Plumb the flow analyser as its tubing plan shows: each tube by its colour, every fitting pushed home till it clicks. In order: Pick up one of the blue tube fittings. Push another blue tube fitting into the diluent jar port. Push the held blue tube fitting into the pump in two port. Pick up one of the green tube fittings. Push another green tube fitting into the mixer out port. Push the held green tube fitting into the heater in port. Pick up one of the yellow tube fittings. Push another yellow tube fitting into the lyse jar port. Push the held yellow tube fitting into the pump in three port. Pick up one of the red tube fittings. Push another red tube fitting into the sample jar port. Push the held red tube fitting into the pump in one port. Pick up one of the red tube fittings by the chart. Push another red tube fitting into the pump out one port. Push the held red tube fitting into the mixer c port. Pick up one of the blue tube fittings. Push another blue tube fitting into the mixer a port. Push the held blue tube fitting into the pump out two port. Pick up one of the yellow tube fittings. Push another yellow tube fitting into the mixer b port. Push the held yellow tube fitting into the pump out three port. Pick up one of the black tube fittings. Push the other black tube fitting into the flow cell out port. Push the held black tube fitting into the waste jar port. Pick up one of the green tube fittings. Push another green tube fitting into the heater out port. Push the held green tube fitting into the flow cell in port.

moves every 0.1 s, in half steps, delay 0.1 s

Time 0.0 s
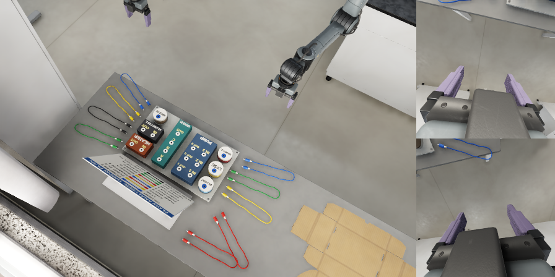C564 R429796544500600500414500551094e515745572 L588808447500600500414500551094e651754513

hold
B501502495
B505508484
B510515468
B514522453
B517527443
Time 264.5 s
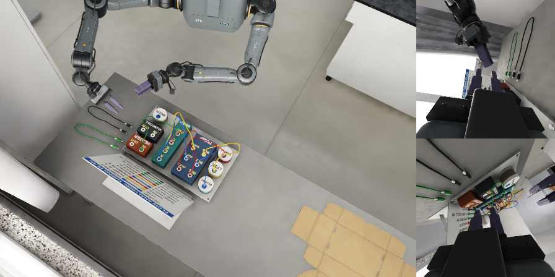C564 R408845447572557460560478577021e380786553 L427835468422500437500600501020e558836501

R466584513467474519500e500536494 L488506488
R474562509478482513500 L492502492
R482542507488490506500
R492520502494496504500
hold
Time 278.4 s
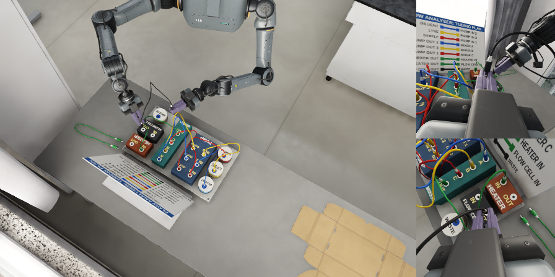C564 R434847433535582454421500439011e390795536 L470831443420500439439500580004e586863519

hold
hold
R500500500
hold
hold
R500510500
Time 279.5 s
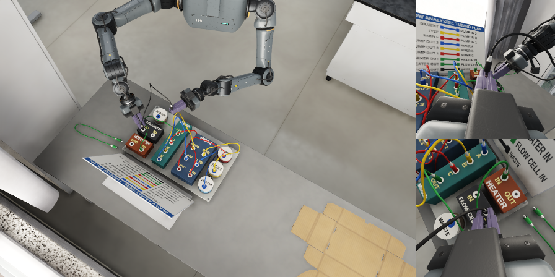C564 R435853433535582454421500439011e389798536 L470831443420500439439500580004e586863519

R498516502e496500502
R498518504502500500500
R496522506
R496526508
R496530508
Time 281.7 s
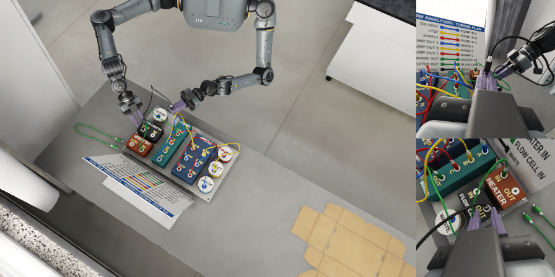C564 R433848437536580453421500439024e386797540 L470831443420500440440500580004e586863519

R523410525502500500500e500458504
R539402521
R551402518504500502500
R563408524e521444483
R571418529e520432493
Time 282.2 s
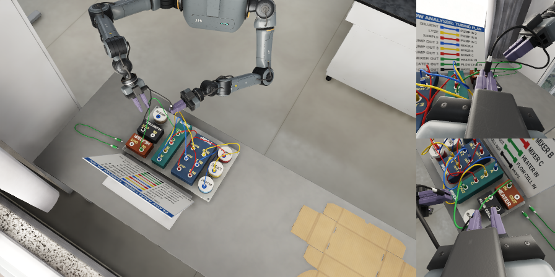C564 R444821443535582454420500439024e389784539 L470831443420500439439500580004e586863519

R577440535e518444495
R579462535e518462491
R573486525e520468489
R559504512e518478489
R536514503e513498485
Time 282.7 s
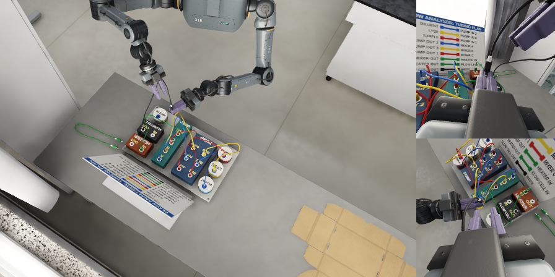C564 R464813451535582454420500439024e393773537 L470831443420500439439500580004e586863519

R518516495500500500500e508502490
R506512496e504502494
hold
hold
hold
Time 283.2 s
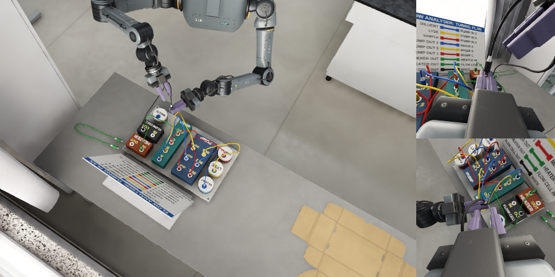C564 R466815450535582454420500439024e394773535 L469831443420500439439500580004e586862519

R504508496
R508518490
R511526486
R513530483
R511530486
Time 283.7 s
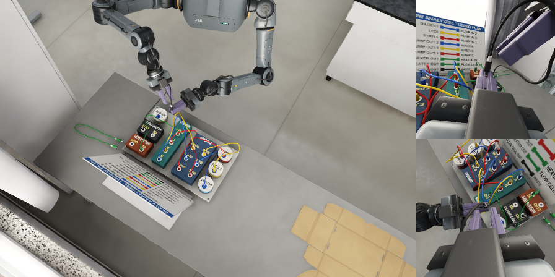C564 R468820447535582454420500439024e396776533 L470831443420500439439500580004e586862519

R510524488
R506516490
R504512494
hold
hold
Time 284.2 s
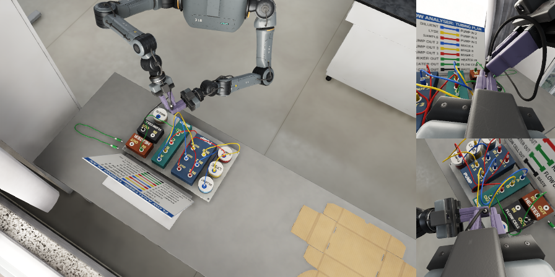C564 R470825445535582454420500439024e397778531 L470831443420500439439500580004e586862519

R500500500500500500476
hold
hold
hold
hold
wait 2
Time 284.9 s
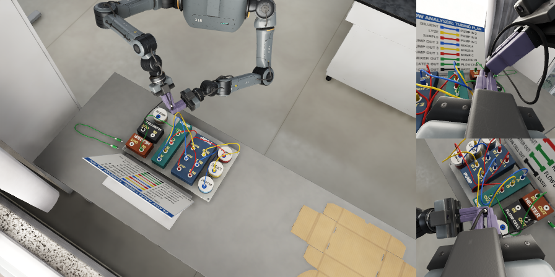C564 R470825445535582454420500439011e397778531 L470831443420500439439500580004e586862519

hold
L500500500500500500516
hold
hold
hold
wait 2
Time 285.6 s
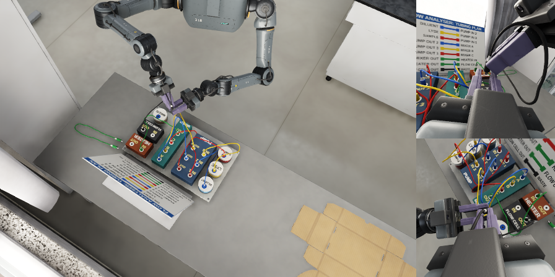C564 R470825445535582454420500439011e397778531 L470831443420500439439500580020e586862519

R500496500 L506500504
R498490500 L514500509
R490492504 L527500521
R474500509 L543500532
R456514514 L552502540
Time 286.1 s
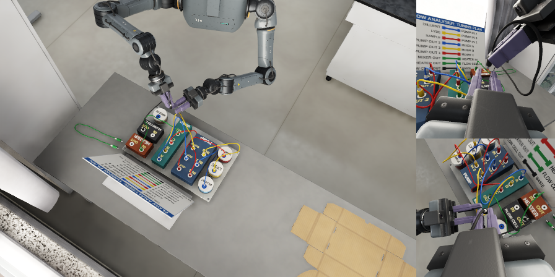C564 R467823446535582454420500439011e395778533 L476831447420500439439500580020e592864523

R441534520 L554502542
R437550520 L545500536
R447560516e467526537 L531500525
R462562509 L517500513
R478560505 L508498504
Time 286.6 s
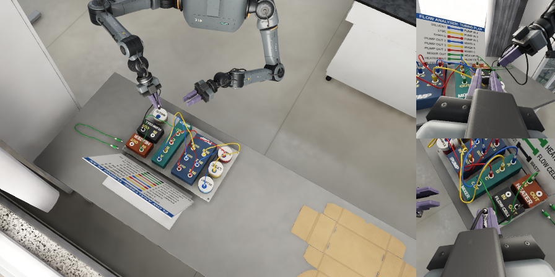C564 R453837450535582455420500439011e386785542 L486831456420500439439500580020e603866529

R490550502 L502498500
R496534500
R500518500
hold
hold
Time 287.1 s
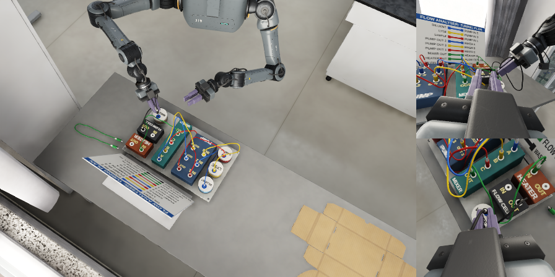C564 R452845451535582454420500439011e385789543 L486831456420500439439500580020e603866529

R500500500
hold
R500506500
R500516500
R500524500
R500526500
R500524500
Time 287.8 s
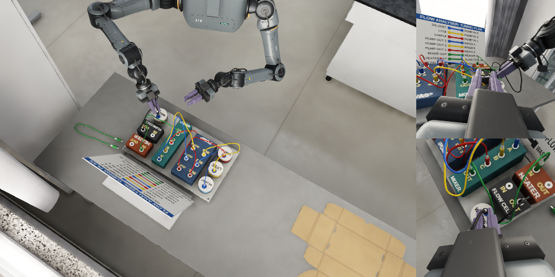C564 R452849451535582455420500439011e385791543 L486831456420500439439500580020e603866529

R500518500
R500514502
R498514504
R498520506
R496522506
